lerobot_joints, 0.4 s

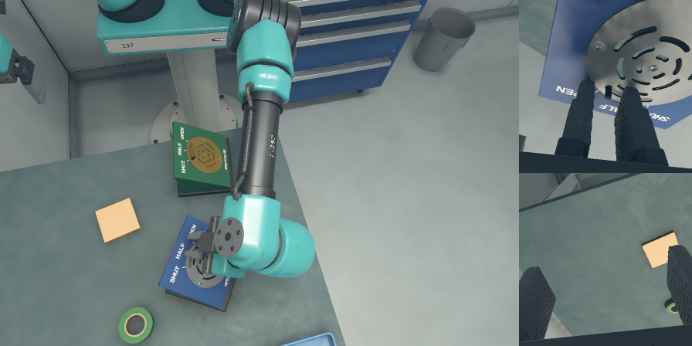R joints -9 18 113 -24 55 24, 534 -276 254, 0 0 -100, 0 100 0, 94. L joints -9 76 27 28 90 -92, 795 11 103, -27 -70 -66, 96 -25 -13, 21. Camera 963 70 737, -43 10 -90, 14 99 5
{"right_j1.pos": -9.1, "right_j2.pos": 18.1, "right_j3.pos": 112.8, "right_j4.pos": -24.4, "right_j5.pos": 54.9, "right_j6.pos": 24.3, "right_grip.pos": 100, "left_j1.pos": -9.2, "left_j2.pos": 76.1, "left_j3.pos": 27.3, "left_j4.pos": 27.8, "left_j5.pos": 89.6, "left_j6.pos": -92.1, "left_grip.pos": 22}

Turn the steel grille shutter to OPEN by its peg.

{"right_j1.pos": -9.1, "right_j2.pos": 18.1, "right_j3.pos": 112.9, "right_j4.pos": -24.4, "right_j5.pos": 54.9, "right_j6.pos": 24.3, "right_grip.pos": 100, "left_j1.pos": -8.5, "left_j2.pos": 72.3, "left_j3.pos": 31.8, "left_j4.pos": 27.6, "left_j5.pos": 89.4, "left_j6.pos": -93.1, "left_grip.pos": 67}
